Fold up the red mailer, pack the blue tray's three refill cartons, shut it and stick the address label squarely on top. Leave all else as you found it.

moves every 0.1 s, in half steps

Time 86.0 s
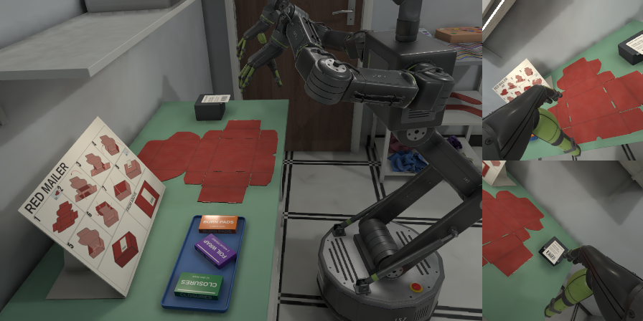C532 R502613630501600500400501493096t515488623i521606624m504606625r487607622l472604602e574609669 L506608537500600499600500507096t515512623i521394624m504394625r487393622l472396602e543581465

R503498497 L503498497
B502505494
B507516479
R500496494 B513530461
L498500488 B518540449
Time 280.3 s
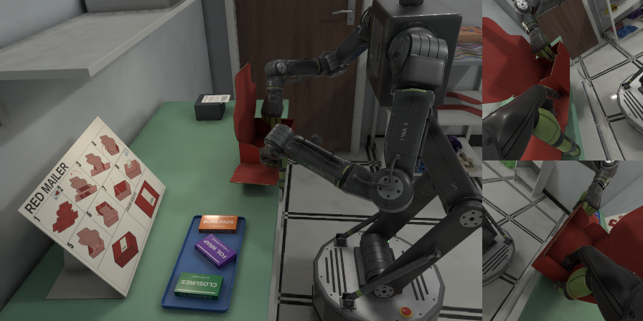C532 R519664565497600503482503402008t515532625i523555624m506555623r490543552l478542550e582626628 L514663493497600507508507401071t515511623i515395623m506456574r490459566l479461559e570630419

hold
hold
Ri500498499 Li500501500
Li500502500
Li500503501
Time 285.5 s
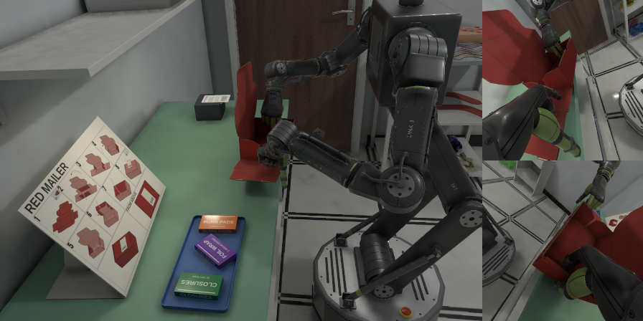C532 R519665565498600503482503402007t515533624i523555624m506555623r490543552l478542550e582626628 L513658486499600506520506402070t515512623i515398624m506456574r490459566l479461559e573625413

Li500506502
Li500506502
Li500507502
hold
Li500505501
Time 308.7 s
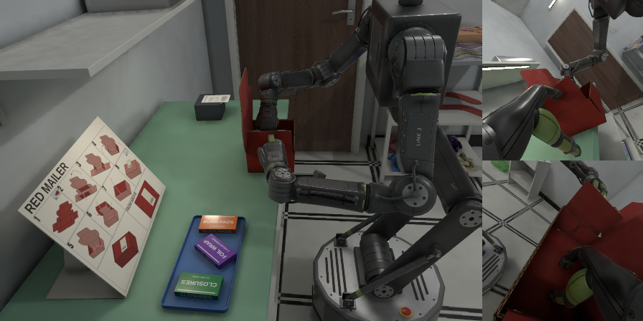C532 R513669546500600500480500402049t515514624i524579626m506579625r490540566l479539560e573631615 L512650492496569572504573431096t515512623i525393624m506393625r490459566l479461559e584636422

L480476520502504499500t500483501i499513502m500512500
Ri500501500 L479474528503504500500i499513501m500512500e467498507
L486482536503502500500t500488500i500512500m500512500
R504512505 L494492539503502500500t500488500i500510500m500512500
L502500543503500500500t499492500i500512500m500512500
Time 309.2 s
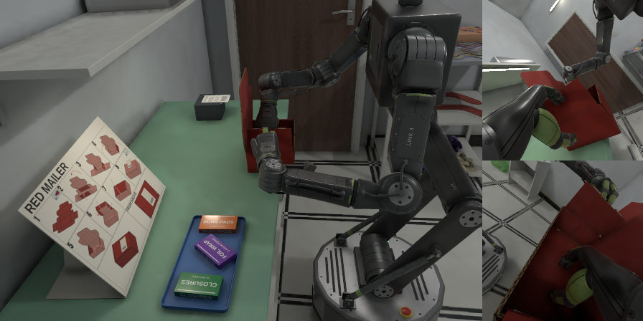C532 R513669546500600500480500402049t515514624i524579626m506579625r490540566l479539560e573631615 L509645499498567574502574433066t515492624i524411626m506411625r490459566l479461559e577636425

Rt498502500m500502500 L504508539497500500500t500496500i500500499m501500500
L506512535493500501500t500489499i500502500m500502500r500500499l500500499
L505516530490500501500t501477497i500507500m500508499r500500497l500500498
R503510503 L503518529490500501500t502468492i499514499m499516497l501500497
L502516521489500499500t502479494i499515498m500514497r500500497
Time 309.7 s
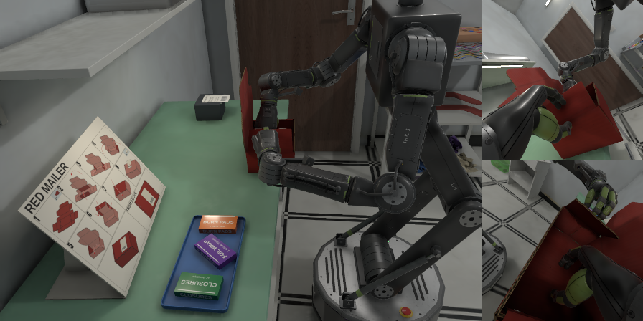C532 R513669546500600500480500402050t515514624i524579625m506580625r490540566l479539560e573631615 L509649507498571570502571429029t516466621i523422625m506424624r490459563l479461557e576638428

R503512503 L502510514487500500500t499520503i501499500m500497501r500500502l500500502
Ri501502500 L503506513487500500500t499527505i501494501r500501503
Rt500503500m499500500 L502506512486500499500t499529503i501492501r500500502l500500502
Rt501503500i501503500 L499502508486500499500t500508501i501495501r500500502l500500501
Rm500499500 L501500507487500500500t500498500i501497501
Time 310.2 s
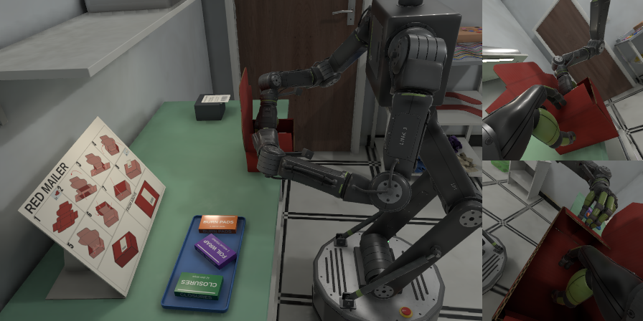C532 R512669546500600500480500402050t514514624i524579625m506580625r490540566l479539560e573631615 L509651509499579562503562421055t515491625i524420625m506422624r490460565l479461559e573636427

Ri500502500 L501500504487500500500t500495500i500501500
L501500504486500499500m500498501
L501498504486500499500
Rt501502501m500499501 L500498506484500500500t500499500
Rt502502501m500498501 L503500510479500500500
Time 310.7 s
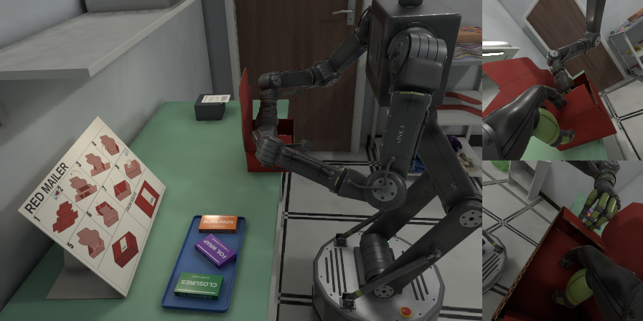C532 R512669546500600500480500402050t514514624i524580625m506580625r490540566l479539560e573631615 L509651510499586551503551414051t515486625i524420626m506421625r490460566l478461560e569634425

L506502513473502499500m500498502
Ri500499500 L507506515473504499500
Rt502503500 L506508516473504499500
Rm501499500 L504510515470502499500m501500500
L503510513470504499500
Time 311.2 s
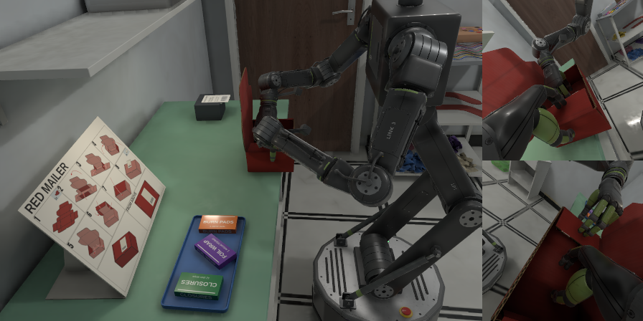C532 R512669546499600500480500402051t514514625i524580625m506579626r490540566l479539560e572631615 L511653512500596528501528404051t515486625i524420626m506419626r490460566l478461560e561630426

R505512503 L503512510472504501500
Rt502503499 L504514507472504501500m500501500
L504516507472506501500
L504518507470506502500m500501500
Rt502504500m499499500 L502518506470504502500
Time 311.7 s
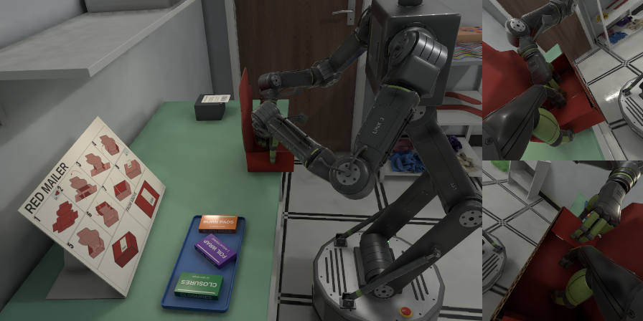C532 R512669546499600500480500402051t515514624i524580625m507579625r490540566l479539560e573631615 L511657513500600505497505400051t515486625i524420626m507420626r490460566l478461560e552628432

L504516505473504499500m500502499
R505510503 L503510503483504499500
Ri500499500 L501504502493502501500
L502500499m499501500
hold
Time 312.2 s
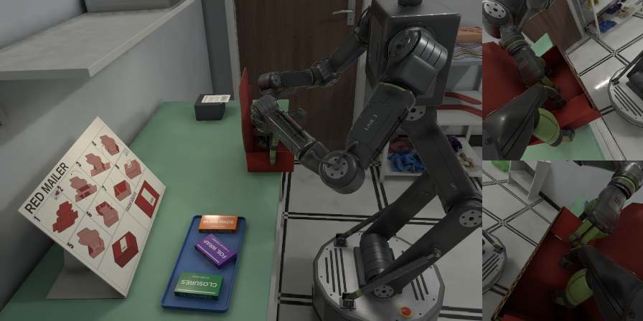C532 R512669546499600500481500402050t515514624i524580625m506579625r490540566l479539560e573631615 L511660514499599488495488401050t515486625i524420626m507421625r490460566l478461560e548627436

R504512502t503504501
Lt500494500i500506500m500500501
L500500497502500499500t500488500i500512500
Rm500501500 L500500494t500495499i499502499m500503499r500500499
R507512502t502503500i499499501 L500500494503500500500t500494499i499501499m500504499r500500498l501500499
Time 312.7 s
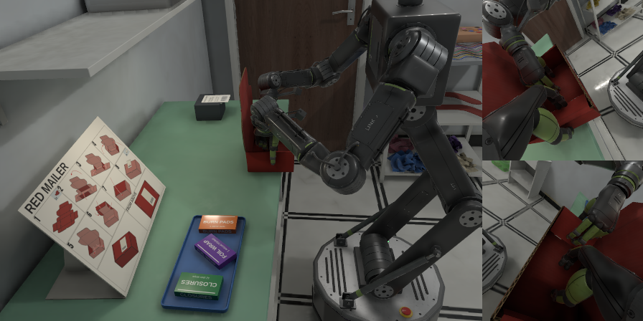C532 R512669546500600501480500402049t515515625i524579625m506578625r490540566l479539560e572631615 L511660513500599489494489401043t515481625i524425626m506421625r490460566l478461560e548627435

L500500494t501490498i499505499m500508499r500500497l501499498
L499498493t501491499l500500498
Rt503502500i500499500 L500498494i500506500r500500498l500500498
R506512500 L500498494503500500500t500492498i500505499m500506499r500499498l500500498
L502498493t500491498i500506499m500506499
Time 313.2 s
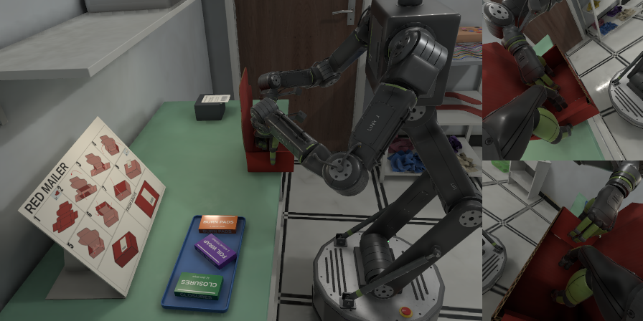C532 R512669546500600500481500402049t515514625i523579626m506579625r490540566l479539560e572631615 L511660511500600491494491401031t516475623i524430625m506428625r490459562l479461556e549627433

L501498492t500490498i499506499m500506499r499499498l500499499
Rt503502499i500500499 L500498494502500499500t500490498i499506499m500506498l500499499
Lt500490498i499507499m500507498
Lt500490498i500507499m500507499r500500499
Rt503503500 Lt500488497i500507499l501500499
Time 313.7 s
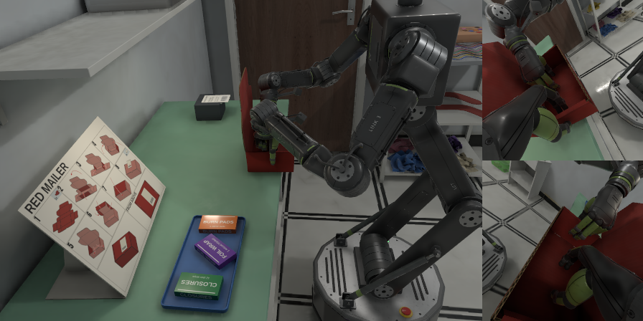C532 R512669546499600500481500402050t515514624i524579625m506579625r490540566l479539560e573631615 L511660510500600492494492400019t515469623i523436624m506434624r490459560l478460555e550627432

Ri500501501 Lt500486496i500507498m499506498r500500498
R505512503 Lt501485495i499507498m499507498r500499498l500500498
Rt503503501m501500501 L501498502t501484495i499508498r500499498
Rt503503501 L502498499t501482495m500508498r500499498l500499498
L500498497t501480494i499509498m500508497
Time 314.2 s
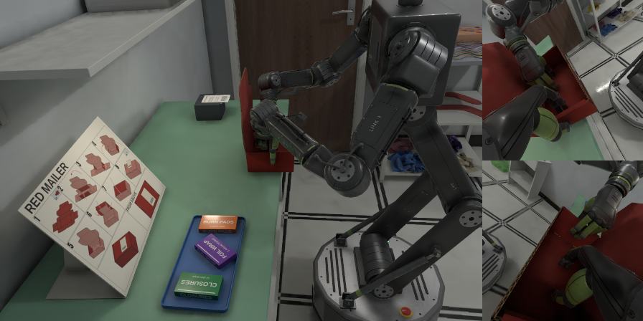C532 R512669546499600500481499402049t516515624i524579626m507580626r490540566l479539560e573631615 L511660510500600492494492400017t515468623i523437625m506435625r490458558l478459552e550627432

L502498496t501479493i499510497m500510496
R507512502t502502500i500501500 L500498494t501478492i498512497m500512496
Lt501478491i498513496
L502500499498500501500t502477491m499513495
Rm499500500
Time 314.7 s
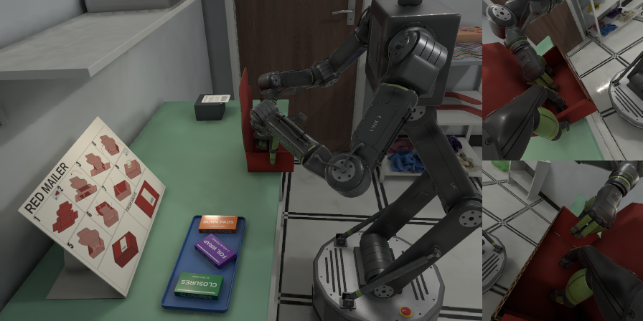C532 R512669546499600500480500402049t516515624i524579626m507580626r490540566l479539560e573631615 L511660510500600492494492400016t515467624i523437625m506435625r490458557l478459552e550626431

Lt502475490i498514495m499514494
Rt501501501 L500500497t502474489r500500499
Lt502473489i498515495m499515494r500499499
hold
R506512500t502500500
Rt502499500m501499500 L500500497500500500500
L499498496504500499500
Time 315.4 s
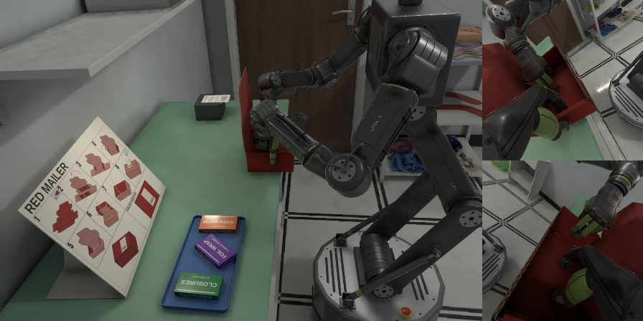C532 R512669546499600500480500402049t515515625i524579625m506579625r490540566l479539560e572631615 L511660510500600493494493400016t515467624i523437625m506436625r490457557l478458552e551626431

L499496493510498499500
L499494493513498500500
Rt501499500 L499494493513500500500
L499492493513500500500
L499492493513500500500m499516492r500500499l500500499
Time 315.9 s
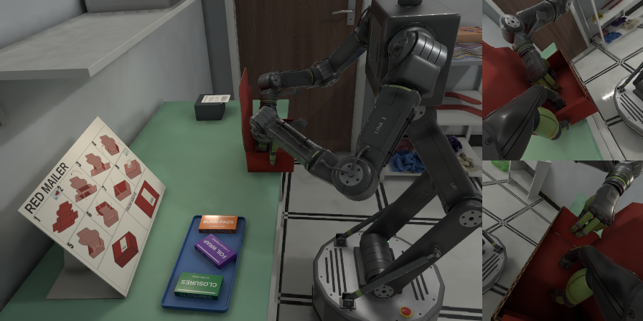C532 R512669546500600500480500402049t515515624i524579625m507579625r490540566l479539560e572631615 L511660509501600504494504400014t515465623i523437625m506435625r490457557l478458552e554627428

L499492496508500501500
Rt501499500i500501500
Rm500501500 Lt503475490i498517494m500517493
hold
hold
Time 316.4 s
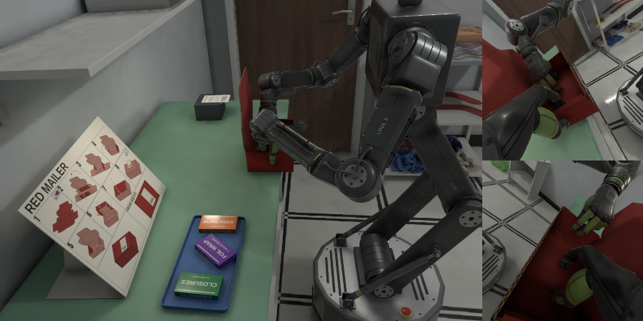C532 R512669546499600500480499402049t515515624i524579625m506579625r490540566l479539560e573631615 L511660508501600507494507400008t515463623i523441625m505440624r490457556l478458551e555627427

Lt502473488i498514494
hold
Ri501502500
L501496502500498500500t502477490i498509497m500510496
Rt500498501 L501502502493498501500t501481493i498507498m500508497
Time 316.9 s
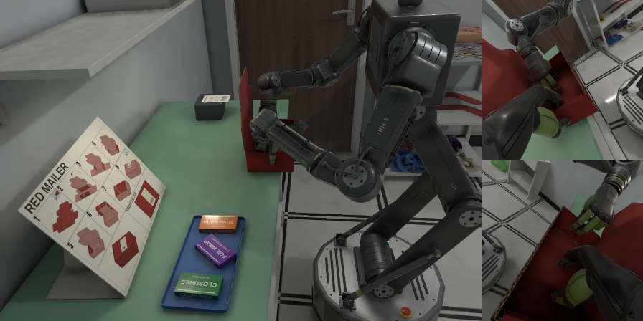C532 R512669546499600500480500402049t515515624i524579625m506579625r490540566l479539560e573631615 L511659508501600507494507400004t515463623i524444624m505443624r490457556l478458551e555627427

Rm499501500 L503510503484500500500t500484494i498506498m500506497
L503516503480500501500t500487495i498505498m500506497
Ri500499500 L501520502482500500500t500489496m500505498
Rt502498500m501500500 L503524500489500499500t500490497i499504499m500504499
Ri499498500m501499500 L503530497t500490497i500503499
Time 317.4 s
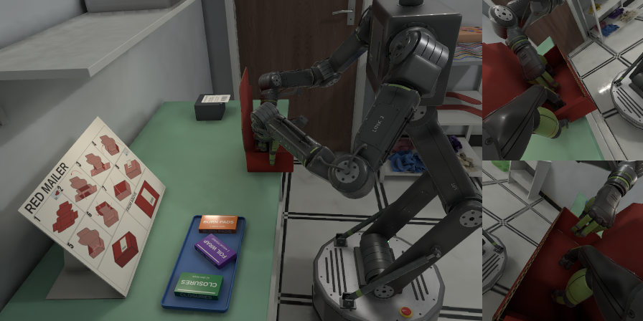C532 R513669546499600500480500402050t514515625i524580625m506580625r490540566l479539560e572631615 L510661509499600495495495400005t514464624i523444624m506443624r490457555l478458551e552627430

L503532495t502489496
Rt503498500 L502534493t502489496
R501514504 L502534493m500502499
L504536492t502489497
Rt504498501 L504538492
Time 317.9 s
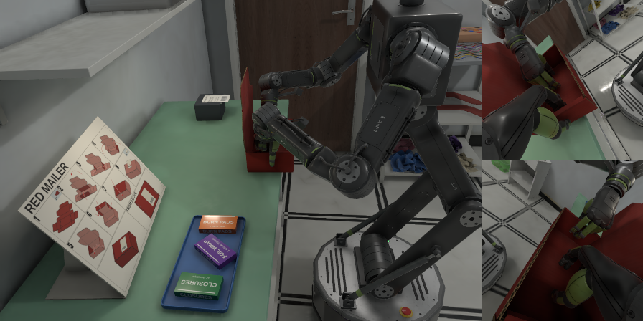C532 R513669546499600500481500402050t514515624i524580625m507579625r490540566l479539560e572631615 L510661509496600495494495400006t515465624i523445624m506444623r490457553l478459550e552627430

Ri500498500
L504540489t501488497
R503514503i500498500 L504540489
Rt504497500
L504540489
Rt505496500
Rt505496501
hold
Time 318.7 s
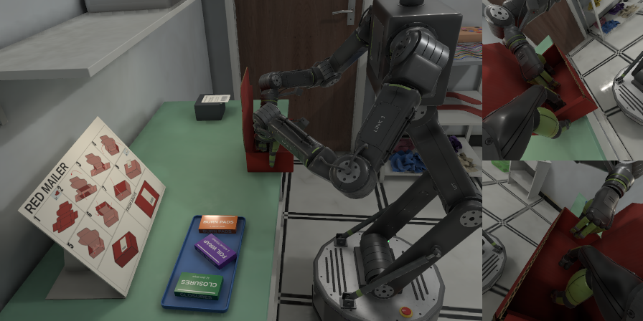C532 R513669546499600500481500402050t515514624i524579625m507579625r490540566l479539560e572631615 L510662509495600495494494400006t515466624i523446624m506444623r490457553l478459550e552627430

hold
R501478502t501503500i500494500m500495500 L502516496500500494500
R501442502500500500500t499506500i500495500 L501496502502500499500
R496414498i500495500m500495500 L501494504
R500410500498500501500t498505500i500496500m500495500 L500494503t501490497m500503499
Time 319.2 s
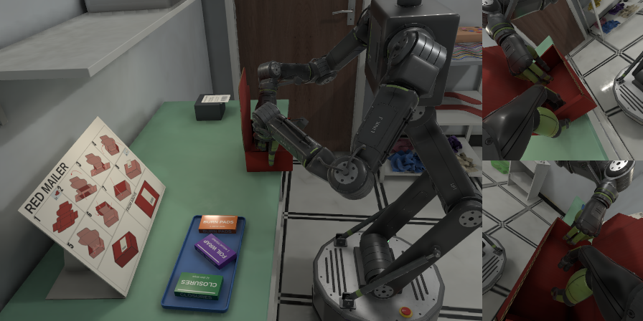C532 R512659546499600500480500402040t516518624i524573625m507574625r490540566l479539560e570628616 L509661509495600495494495400006t515464624i524444624m506443624r490457555l478458551e552627430

R500408503t499504500 L496496501
R494414508499504498500t500501500i500501500m499500500 L484498500t500491497i499504499
R475436532498524494500t501512498i499494499m500495499r500500499l500500499 L467498502t500490497m500504499
R455458559497544487500t500501500i500499500m500499500r500499500l500499500 L452500502
R447468574493554482500t500509498i500495499m500495499r500500499l500500499 L440500504500502500500
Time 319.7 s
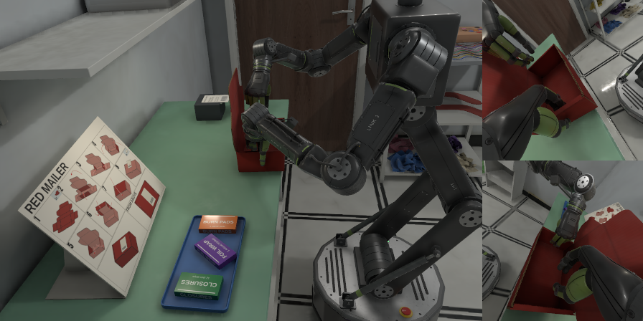C532 R507640553503600498464500407026t516527624i523568625m506569625r490540566l479539559e564621620 L503661510496600495494495400006t515464624i523444624m506443624r490457555l478458551e548626433

R450466577490556482500t499497501i501502501m500502501r500500501l500500501 L434500503
R457466576489556483500 L433498504
R463464574486556483500t500495501 L433498502500502500500
R471462571482554481500i500501500m500501500 L440500501
R479460571477552483500l501500499 L449500501
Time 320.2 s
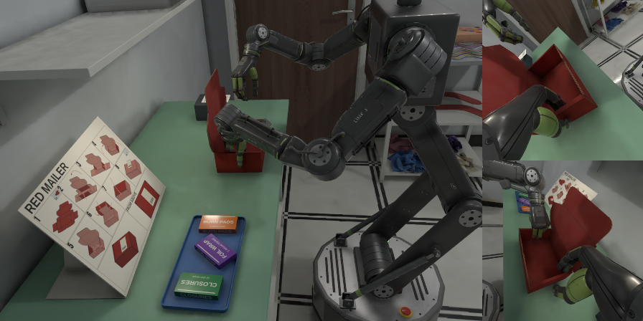C532 R495630574516596477419500441032t515523624i524570626m506570626r490540566l478539560e567617626 L483661511496600496492495400006t515464624i523444624m506443624r490457555l478458551e539622443

R483462567473550484500 L462500501
R485466563471548485500 L476498499
R483468554470548489500 L489498499
R475470545468548490500
R456476532468548493500 Lt501490497m500504498
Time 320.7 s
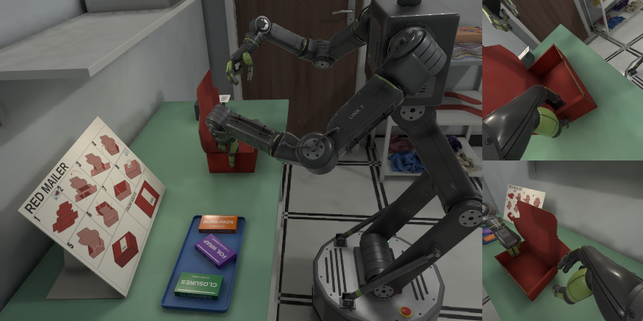C532 R488621588509583445401500483032t515523624i524570626m506570625r490540566l479539559e573617631 L478661511496600495492495400006t515464624i523444624m506443624r490457555l478458551e535619446

R435480519471548496500
R428486508476540499500
R433490502482528500500
R451494497488518502500
R468496496493512501500
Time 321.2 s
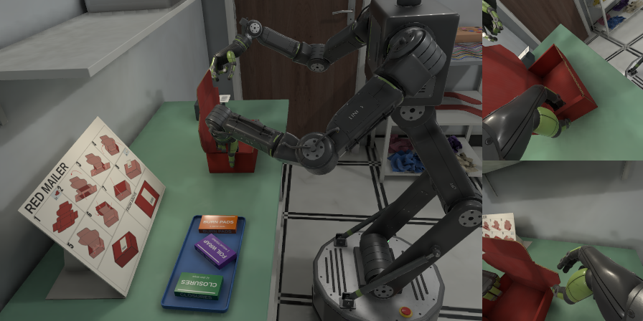C532 R471618589492571430401500512032t515523624i524570626m506570625r490540566l479539559e567618626 L478661511496600495492495400006t515464624i523444624m506443624r490457555l478458551e535619446

R485496497497506503500
hold
hold
R504498499500500500500
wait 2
R503498497
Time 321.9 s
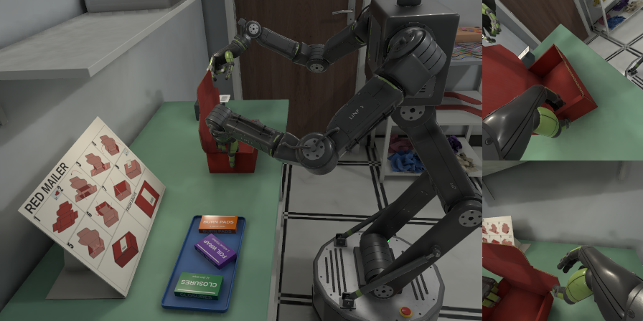C532 R469618590490571430401500513032t515523624i524570626m506570625r490540566l479539559e566618625 L478661511496600495492495400006t515464624i523444624m506443624r490457555l478458551e535620446

R505498496 L502498496
Lm499505498
hold
R502496499
hold
Lt500495499i500502500m500503499
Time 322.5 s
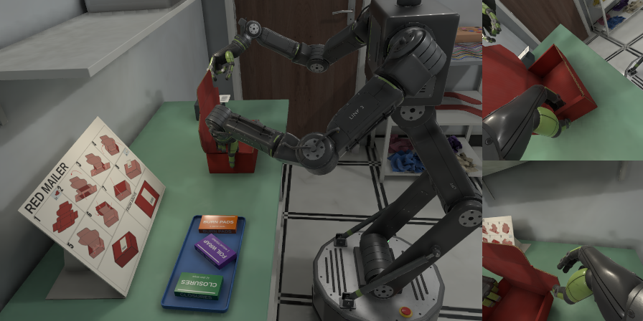C532 R470618589490571430401500513032t515523624i524570626m506570625r490540566l479539559e567618625 L478661511496600495492495400006t515464624i523444624m505443624r490457555l478458551e535620446

Lt500499500i500501500m501500500
Lt500502500i500498500m500498500
Lt500504500i500495500m500495500
Lt500510499i501488500m499489500r500501502l500501501
Lt500521500i500482501m500478501r500503503l501502505
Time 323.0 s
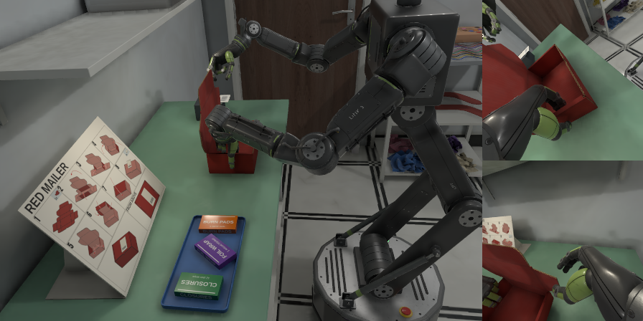C532 R470618589491571430401500513032t515523624i524570626m506570625r490540566l479539559e567618625 L478661511496600495492495400023t515473624i524435625m505434625r490458557l478459551e535620446

Lt500526500i500476501m500473501r500502506l501502505
Li500479500l501502504
Lm501490500r500501504l501500504
Lr499499506l500499503
Lr499499507l500500502
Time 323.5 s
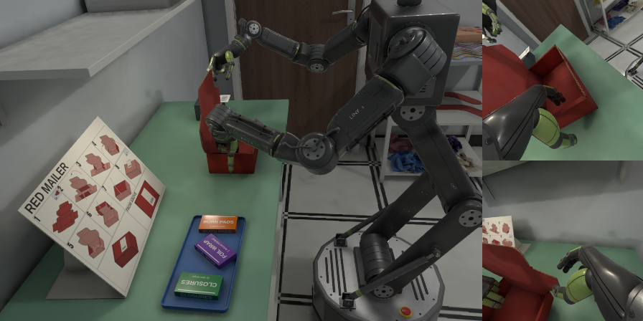C532 R470618589491571430401500513032t515523624i524570626m506570625r490540566l479539559e567618625 L478660511495600496492495400070t515496625i524411625m506410626r490459563l478461559e535619446

Lr500499507l500500501
Lr500500506
Lr500500505
hold
hold
L503480497
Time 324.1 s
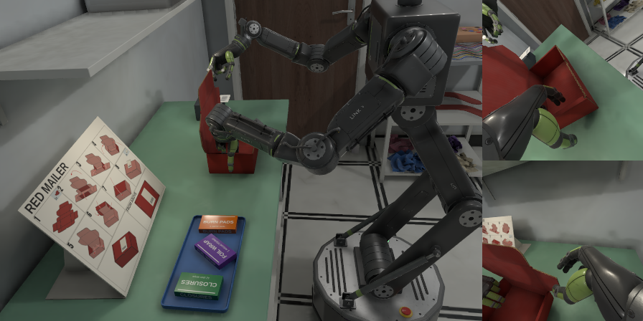C532 R470618589491571430401500513032t515523624i524570626m506570625r490540566l479539559e566618625 L478660511495600496492495400071t515496625i524411625m506410626r490460567l478461559e535619446

L503432497
L504408480503492497500r501500500
L511424448509478492500r500500498
L515458416511464491500
L514482396506452495500r500500498
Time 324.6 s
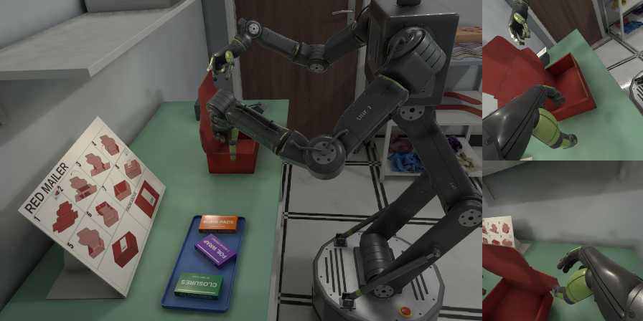C532 R470618589491570430401500513032t515523624i524570626m506570625r490540566l479539559e567618625 L480644501499600500507500400071t515496625i524411625m507410626r490460568l478461559e538616436

L510496392502446499500r500500498
L506500393502444499500
L505500401500444500500
L502500409499444498500
L500500416499444498500
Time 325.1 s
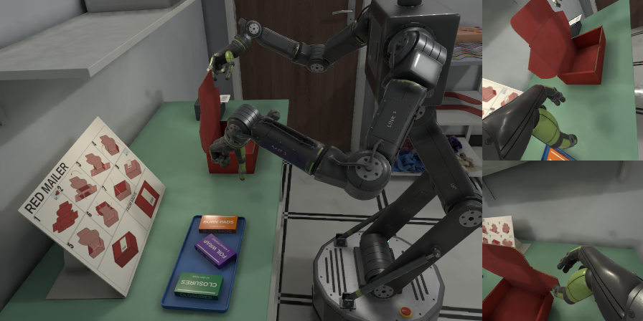C532 R470618589491571430401500513032t515523624i524570626m506570625r490540566l479539559e566618625 L481644471500600501560500420071t515496625i524411625m507410626r490460566l478461559e555615415

L498502420500444500500
L499502425500444500500
L497500429500444500500
L494500434499444498500
L492502438499444498500
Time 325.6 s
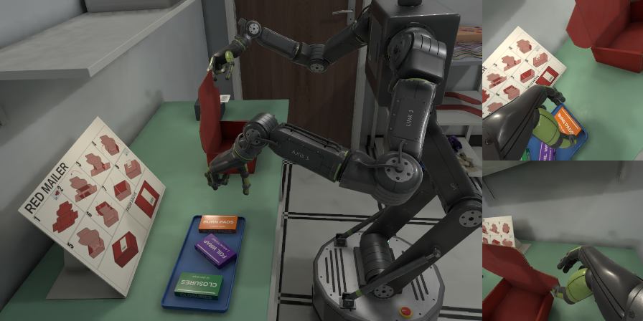C532 R470618589491571430401500513032t515523624i524570626m506570625r490540566l479539559e566618625 L479645452501600501592500461071t515496625i524411625m507410626r490460566l478461559e566612406

L491502442500444500500
L491502442500444500500
L490502445499444498500
L487504448499444498500
L484504450498444501500
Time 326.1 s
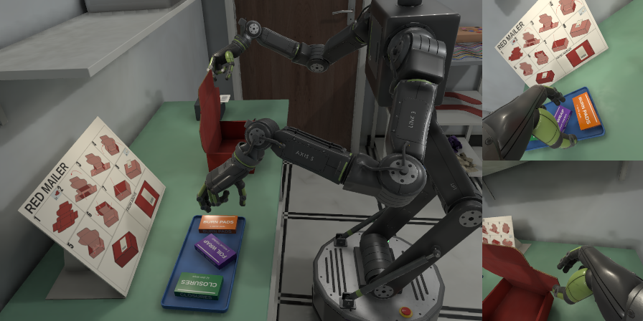C532 R470618589491571430401500513032t515523624i524570626m506570625r490540566l479539559e566618625 L476646438501600501600499508071t515496625i524411625m507410626r490460566l478461559e568613406

L484504450498444501500
L483502452499442498500
L481502453499442498500
L482504460499450498500
L486504468500460500500
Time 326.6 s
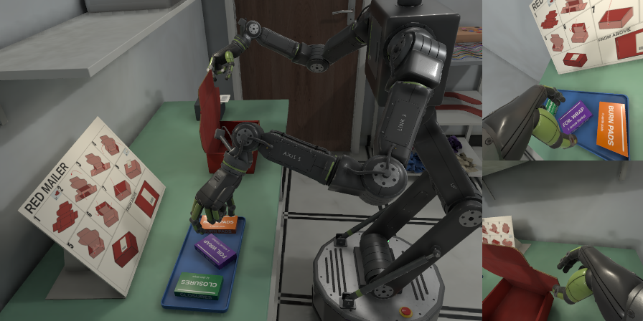C532 R470618589491571430401500513032t515523624i524570626m506570625r490540566l479539559e566618625 L471647425501600501583499556071t515496625i524411625m507410626r490460566l478461559e562617412

L489502478498470501500
L494500484497480500500
L496498493500488500500
L499498496
hold
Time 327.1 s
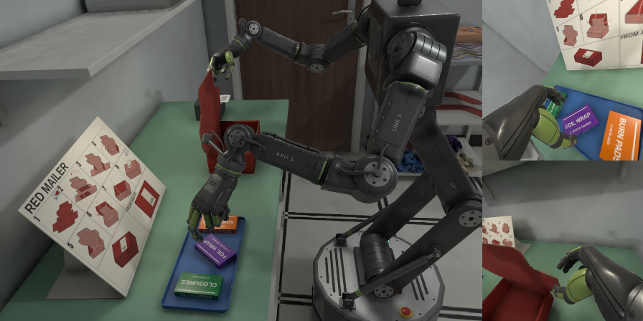C532 R470618589491571430401500513032t515523624i524570626m506570625r490540566l479539559e566618625 L468648421500600501572499570071t515496625i524411625m507410626r490460566l478461559e558618415

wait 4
L503496503
hold
hold
hold
L504524499500504500500
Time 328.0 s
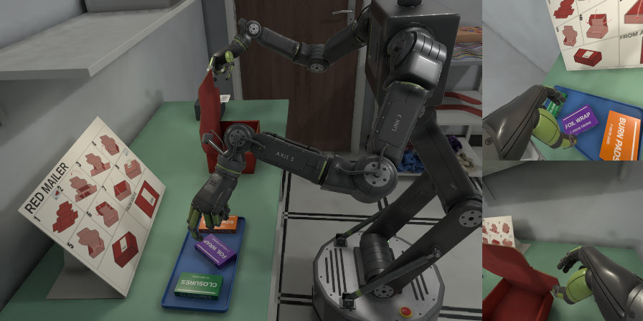C532 R470618589491571430401500513032t515523624i524570626m506570625r490540566l479539559e566618625 L469648421500600501572499570071t515496625i524411625m507410626r490460566l478461559e558618415

L507550496500508500500
L507564496
L506560498498502501500
L503548500
L501536502
